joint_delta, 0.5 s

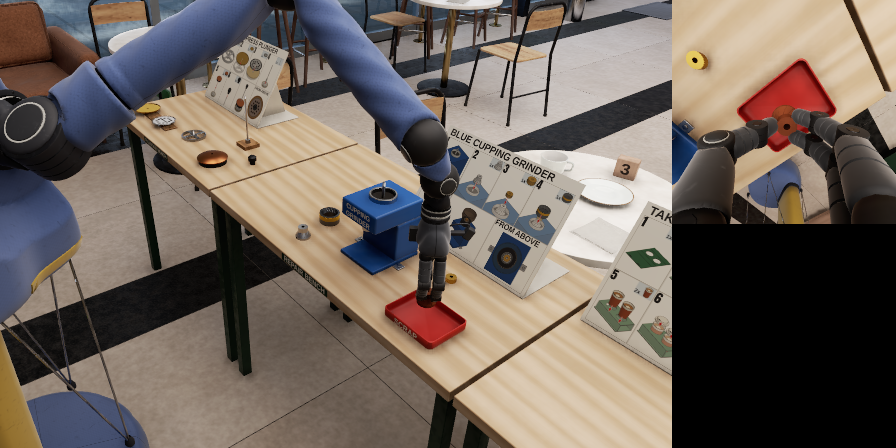R joints 130 36 105 96 45 27 -67, 313 -968 871, -3 -2 -100, -95 -31 4, 14, tips 0 -19 176, 15 19 178, -15 17 177. Torso joints 589. Base. Camera -725 -1130 1683, 79 29 -53, 36 -93 2

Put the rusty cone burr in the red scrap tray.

R479518530498481476495486t500513495i500487495m500493498 B500500500
